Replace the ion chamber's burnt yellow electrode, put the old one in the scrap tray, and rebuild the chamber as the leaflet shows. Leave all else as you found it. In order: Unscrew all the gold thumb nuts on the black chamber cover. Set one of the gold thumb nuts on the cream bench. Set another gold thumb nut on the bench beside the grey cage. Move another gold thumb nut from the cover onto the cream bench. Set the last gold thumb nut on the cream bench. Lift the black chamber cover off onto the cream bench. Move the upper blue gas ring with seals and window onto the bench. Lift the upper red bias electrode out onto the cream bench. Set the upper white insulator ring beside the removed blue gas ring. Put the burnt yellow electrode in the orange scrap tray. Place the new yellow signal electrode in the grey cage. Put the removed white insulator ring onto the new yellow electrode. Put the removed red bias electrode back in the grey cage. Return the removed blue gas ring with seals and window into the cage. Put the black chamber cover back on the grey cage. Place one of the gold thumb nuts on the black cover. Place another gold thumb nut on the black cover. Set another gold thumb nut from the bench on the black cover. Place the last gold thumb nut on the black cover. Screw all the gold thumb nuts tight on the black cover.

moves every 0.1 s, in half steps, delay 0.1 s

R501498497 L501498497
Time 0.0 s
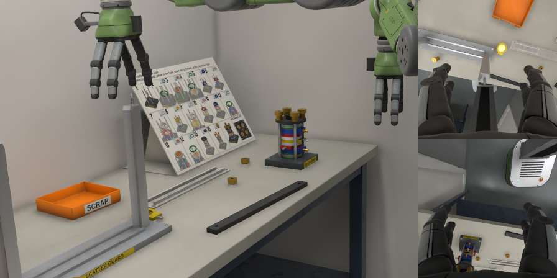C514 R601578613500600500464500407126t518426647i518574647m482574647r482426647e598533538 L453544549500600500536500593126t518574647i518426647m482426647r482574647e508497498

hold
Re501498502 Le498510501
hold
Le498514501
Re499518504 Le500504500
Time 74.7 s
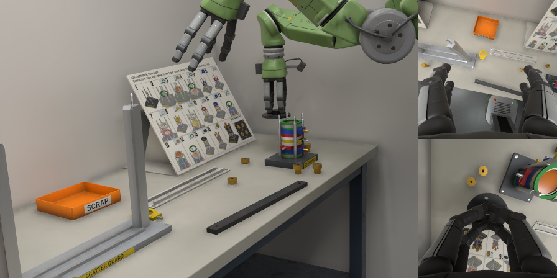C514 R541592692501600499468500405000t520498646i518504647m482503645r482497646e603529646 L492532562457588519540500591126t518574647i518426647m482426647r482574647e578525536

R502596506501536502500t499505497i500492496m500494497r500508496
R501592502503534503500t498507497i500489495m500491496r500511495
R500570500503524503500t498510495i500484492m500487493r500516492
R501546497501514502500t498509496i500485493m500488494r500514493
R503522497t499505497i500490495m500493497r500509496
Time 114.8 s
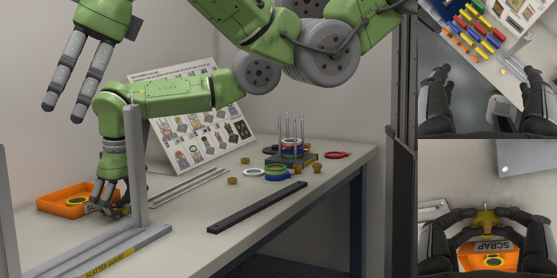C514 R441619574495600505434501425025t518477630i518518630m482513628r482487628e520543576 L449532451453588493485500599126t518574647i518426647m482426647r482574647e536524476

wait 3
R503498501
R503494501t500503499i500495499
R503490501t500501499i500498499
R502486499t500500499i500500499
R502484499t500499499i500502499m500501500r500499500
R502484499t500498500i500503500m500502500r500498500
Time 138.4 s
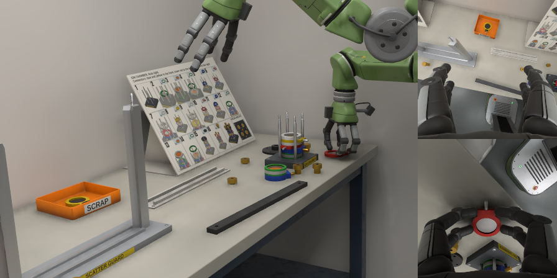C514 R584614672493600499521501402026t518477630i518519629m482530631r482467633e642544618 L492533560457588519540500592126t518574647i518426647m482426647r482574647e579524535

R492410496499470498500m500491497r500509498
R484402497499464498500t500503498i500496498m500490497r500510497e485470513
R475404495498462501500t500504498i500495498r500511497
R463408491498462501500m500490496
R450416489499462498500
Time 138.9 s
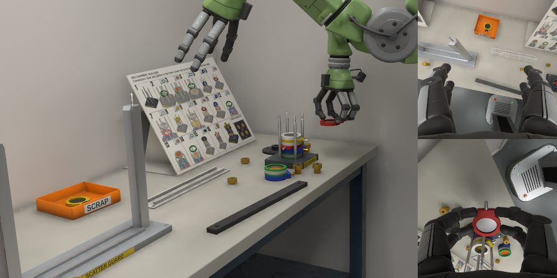C514 R578590670493600497551501414026t518477630i518519629m482530631r482467633e639537621 L493532560457588519540500592126t518574647i518426647m482426647r482574647e579524535

R434430486499462498500
R420446482500464500500
R412468481500464500500
R413492480498466501500
R434510484498472501500
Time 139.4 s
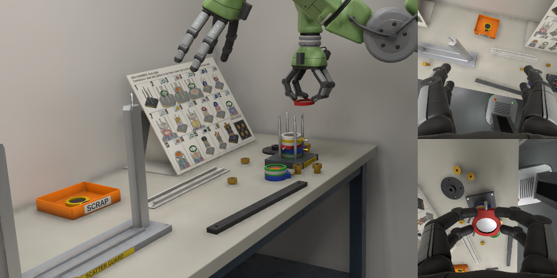C514 R556578666496600495577500437026t518477630i518519629m482530631r482467633e623531629 L492533560457588519540500592126t518574647i518426647m482426647r482574647e579524535

R458520488501480502500
R482520495501490502500
R497514499
Rt500503499i500497499m500491497r500509497
Rt500502499i500498499m500492497r500508497
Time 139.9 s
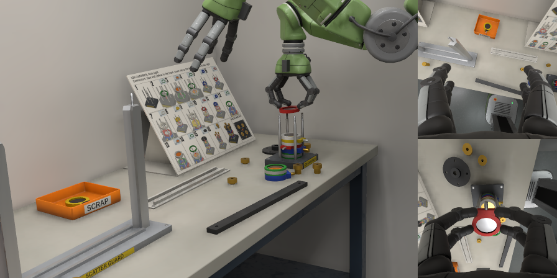C514 R550582665497600494583500444026t518477630i518519629m482530631r482467633e619531630 L493532560457588519540500592126t518574647i518426647m482426647r482574647e579524535

R502500499501500502500
hold
hold
R503502497500498500500m500492498
R504506494498496501500
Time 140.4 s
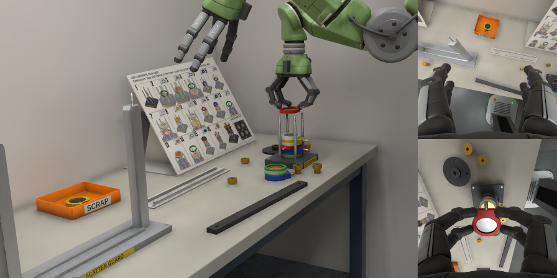C514 R550583664496600494583500445026t518477630i518519629m482530631r482467633e619531630 L492533560457588519540500592126t518574647i518426647m482426647r482574647e579524535

R503512497498496501500
R502522499500498500500
R502540499m500492497
R502554499
R502554499i500497499
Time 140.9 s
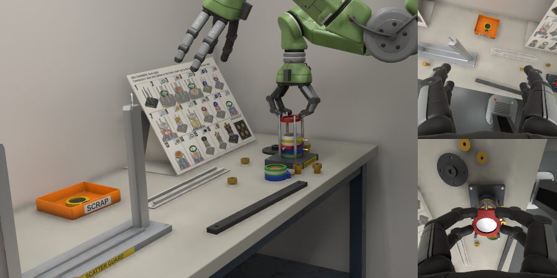C514 R551592664497600494584499446026t518478630i518519629m482530631r482467632e620534630 L493533560457588519540500592126t518574647i518426647m482426647r482574647e579524535

R502546499i500496499m500491497r500509497
R502528499t500503498i500495498m500490496r500510496
R502512499t500502499i500496498m500492497r500508497
R501500497t500501499i500499499m500497499r500503499
R501496497t500499500i500501500m500501500r500500501
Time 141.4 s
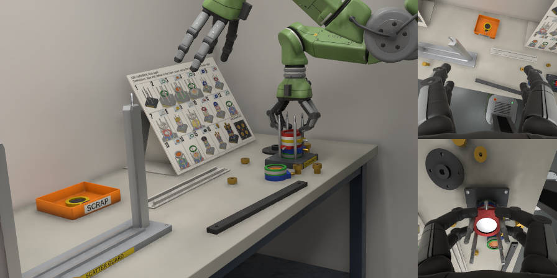C514 R551599664496600494584500446026t518478630i518519630m482530631r482467632e620536629 L493532560457588519540500592126t518574647i518426647m482426647r482574647e579524535

R502496499t500498500i500502500r500498503
Rt500497500i500503500m500503500r500497504
Rt500497500i500503500m500503501r500497505
Rt500492504i500512504m500507507r500493510
Rt500491505i500513505m500504505r500496506
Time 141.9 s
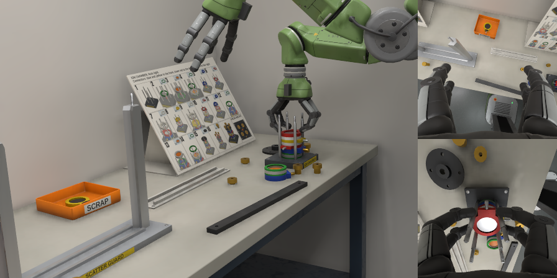C514 R551598664496600494584500446035t518473630i518524630m482534633r482462638e620536629 L492533560457588519540500592126t518574647i518426647m482426647r482574647e579524535

Rm500501501r500499501
Rt500496501r500503496
R502490499t500498500r500504494
R502474499t500499500r500504495
R502452499
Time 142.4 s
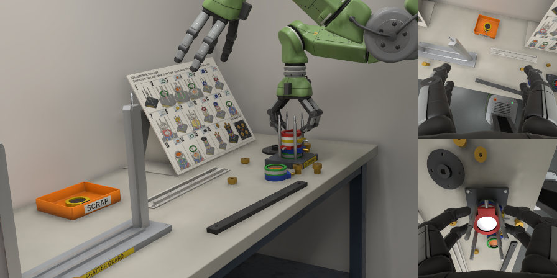C514 R551596664496600494584500446053t518466634i518534634m482535634r482464636e620535629 L492533560457588519540500592126t518574647i518426647m482426647r482574647e579524535

R502430499
R502426499
R502438499
R502460499
R502482499
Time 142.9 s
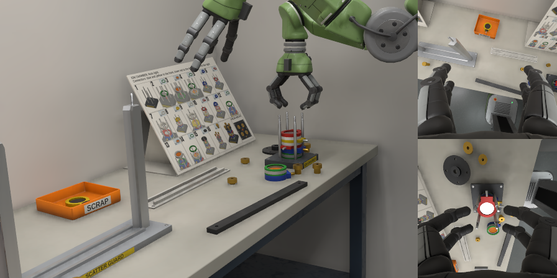C514 R551580664496600494584501446053t518465634i518535634m482535634r482465635e619531630 L493532560457588519540500592126t518574647i518426647m482426647r482574647e579524535

hold
hold
hold
Rt500498502i500502502m500501502r500498501
Rt500490507i500510507m500509507r500491506
Rt500477512i500523512m500523512r500477512
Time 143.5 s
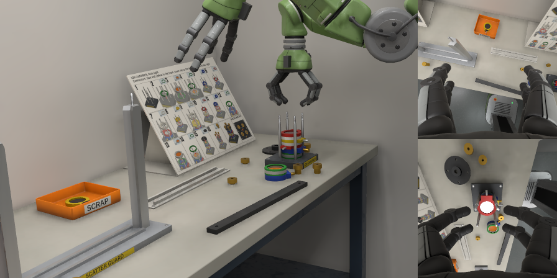C514 R551579664496600494584500446056t518464636i518536636m482536635r482464636e619530630 L493533560457588519540500592126t518574647i518426647m482426647r482574647e579524535

Rt500468510i500530511m500531511r500469511
Rt500473505i500527505m500528505r500472505
Rt500483500i500517500m500517500r500482500
Ri500508499
Rm500503500
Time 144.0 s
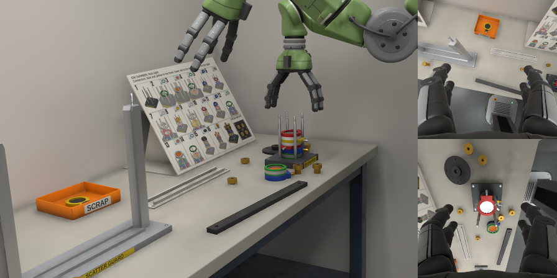C514 R551579664496600494584500446126t518427647i518572647m482572647r482427646e619530630 L493533560457588519540500592126t518574647i518426647m482426647r482574647e579524535

hold
hold
R495490485502508499500t500508500i500494500m500493500r500506500
R489484466502516499500t500513500i500488500m500488500r500512500
R482486445502524499500t500512500i500488500m500489500r500513500
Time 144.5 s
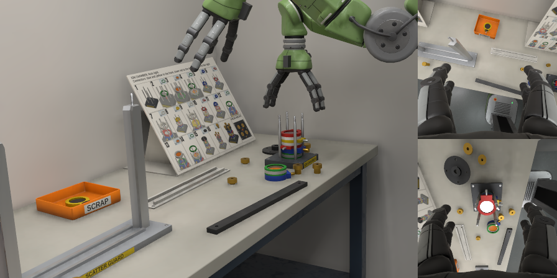C514 R550578662496600495582500443124t518430647i518570647m482570647r482429647e619530629 L493533560457588519540500592126t518574647i518426647m482426647r482574647e579524535

R476492426501530497500t500509500i500489500m500489500r500512500
R473502418501534497500t500506500i500488500m500489500r500512500
R471512419501536497500t500504500i500488500m500489500r500512500
R473528425501536497500t500504500i500488500m500489500r500512500
R478544432501536497500t500506500i500488500m500489500r500512500
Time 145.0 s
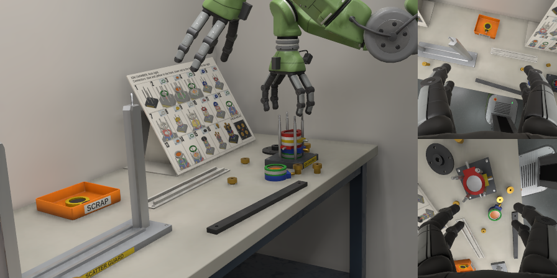C514 R542579642497600498561500421092t518444647i518551647m482553647r482449647e616533622 L493533560457588519540500592126t518574647i518426647m482426647r482574647e579524535

R481560443500536500500t500508500i500495500m500490500r500505500
R485568454500534500500t500509500i500495500m500496500r500505500
R491574467500534500500t500509500i500497500m500496500
R496576480500532500500t500498500m500497500r500504500
R499564490500526500500t500501500i500490499m500490499r500510499
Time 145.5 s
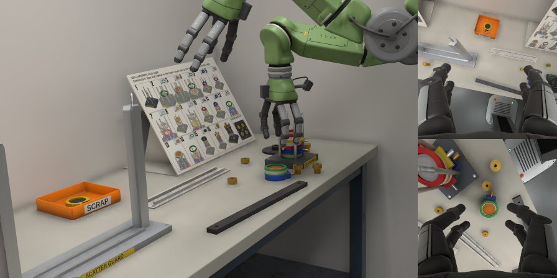C514 R538597629500600500532500405071t518455647i518542647m482543647r482458647e614539619 L492533560457588519540500592126t518574647i518426647m482426647r482574647e579524535

R501544496500520500500t500501500i500499500m500499500r500501500
R502524499t500505500
R503512501t500505499m500504500
Rt500503500
hold
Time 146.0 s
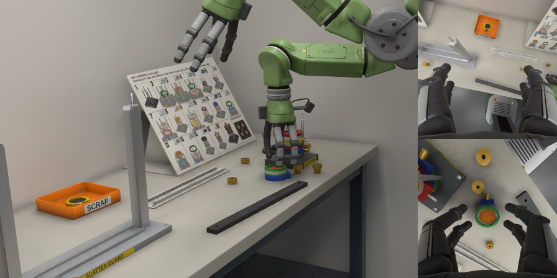C514 R537606628500600500521500402066t518458646i518540647m482540647r482460646e614540619 L492533560457588519540500592126t518574647i518426647m482426647r482574647e579524535

Rr500499500
hold
R502502499500502500500
R502518499
R504534501500502500500
R504540501500504500500
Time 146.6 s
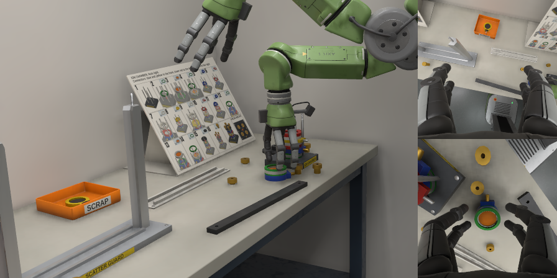C514 R537610628500600500519500402066t518459647i518540647m482541647r482459646e613541619 L492533560457588519540500592126t518574647i518426647m482426647r482574647e579524535

R504538501t500503500i500497500m500497500r500503500
R502524499501502502500t500508500i500492500m500492500r500508500
R502508499t500512500i500488500m500488500r500512500
Rt500512500i500488500m500488500r500512500
Rt500512500i500488500m500492500r500508500
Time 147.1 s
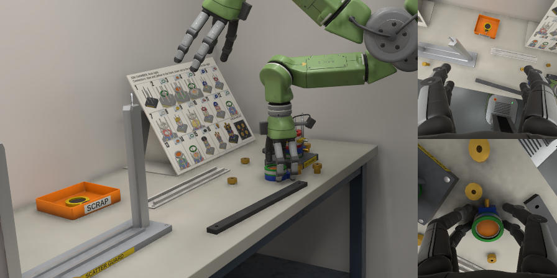C514 R537616628500600500518500402046t518470647i518531647m482534647r482466647e613541619 L492533560457588519540500592126t518574647i518426647m482426647r482574647e579524535

R503502501t500513500i500488500m500501500r500499500
Rt500513500i500488500
Rt500501499i500498499m500496499r500504499
Rt500502498i500494498m500488498r500511498
Rt500506496i500488495m500482496r500516497
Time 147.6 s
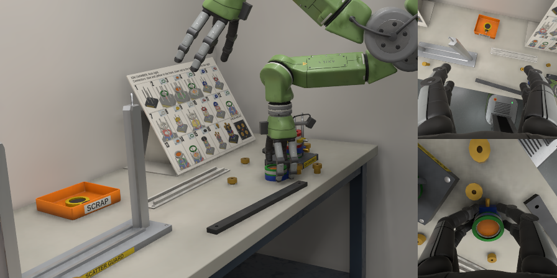C514 R537616628500600500518500402029t518478647i518523647m482534647r482467647e613541619 L493533560457588519540500592126t518574647i518426647m482426647r482574647e579524535

Rt500508496i500487495m500482496r500516496
R503498501t500508497i500488496r500516497
R502486499500504500500i500489497
R502472499500508500500
R502452499500516500500
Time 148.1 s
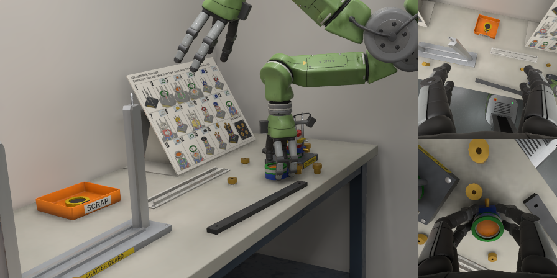C514 R537613628500600500515500401027t518479646i518521646m482533646r482467647e614541619 L492533560457588519540500592126t518574647i518426647m482426647r482574647e579524535

R503436501500526500500
R503430501500530500500
R503428503499532498500
R507430508499532498500
R509432516499532498500
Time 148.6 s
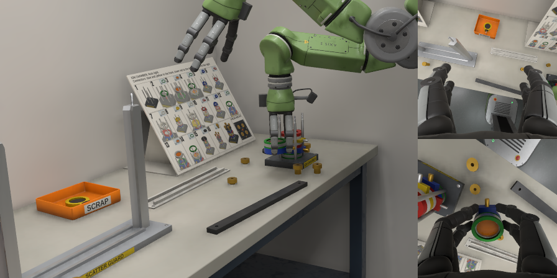C514 R538595629500600500488500401027t518479646i518521646m482533646r482467647e615539619 L492533560457588519540500592126t518574647i518426647m482426647r482574647e579524535

R513438527500532500500
R517442539500532500500
R524450547499532498500
R526458553499532498500
R527468556501530497500
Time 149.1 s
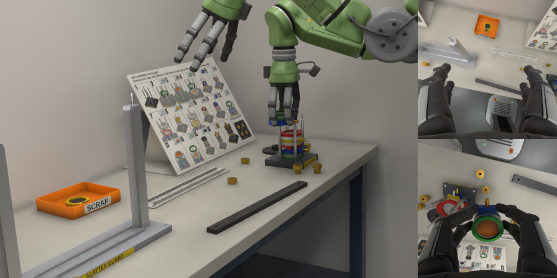C514 R543581640499600500458499409027t518479646i518521646m482533646r482467647e616536622 L492533560457588519540500592126t518574647i518426647m482426647r482574647e579524535

R528474558501528497500
R528482560500520500500
R529492562500512500500
R528504554
R522510541
